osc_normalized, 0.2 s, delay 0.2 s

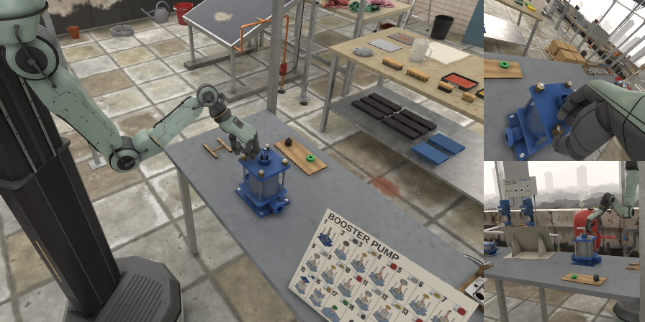R 528 331 224, 0 0 -100, 100 -1 0, 30, tips 19 32 149, 31 80 150, 8 81 150, -13 48 79. Base. Camera 850 -625 1049, -25 72 -65, 95 33 0

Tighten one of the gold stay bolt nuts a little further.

[0.227, -0.168, 0.021, -0.001, 0.009, -0.075, 0.48, 0.000, 0.000, 0.000, 0.000, 0.000, 0.000, 0.000, 0.000, 0.000, 0.000, 0.000, 0.000, 0.000, 0.000, 0.000]
